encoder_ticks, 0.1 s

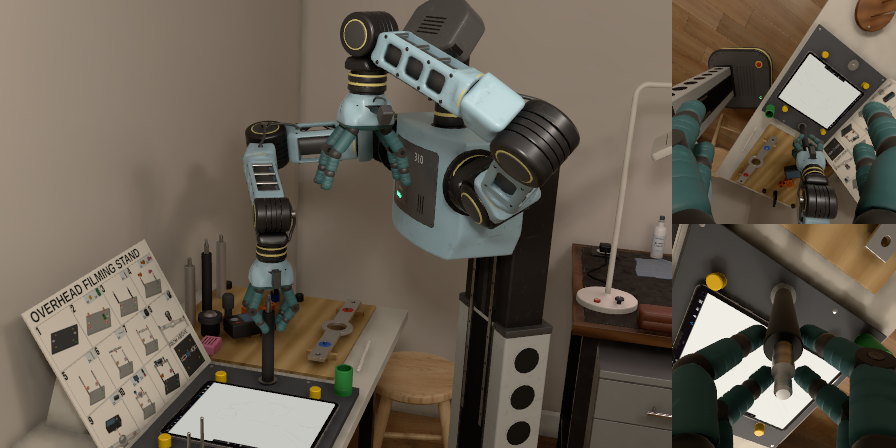R joints 86 24 -103 107 -98 77 85, 392 -31 156, 0 1 -100, -100 1 0, 21, tips 19 -19 131, 19 18 132, -19 16 131, -19 -15 131. L joints 153 61 -107 116 -46 111 59, 312 236 512, 0 0 -100, 100 0 0, 112, tips 19 66 131, 19 -66 131, -19 -66 131, -19 66 131. Torso joints 744. Base. Camera 753 1418 820, -31 -91 -29, -95 31 4
3023,2326,880,3264,932,2924,3011,21,19,-19,131,19,18,132,-19,16,131,-19,-15,131,3786,2744,827,3372,1530,3306,2720,112,19,66,131,19,-66,131,-19,-66,131,-19,66,131,744,0,0,2048

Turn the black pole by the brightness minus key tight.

3016,2326,888,3253,929,2930,3148,4,19,6,120,19,-15,114,-19,-14,114,-19,15,114,3786,2743,827,3372,1530,3306,2720,112,19,66,131,19,-66,131,-19,-66,131,-19,66,131,744,0,0,2048
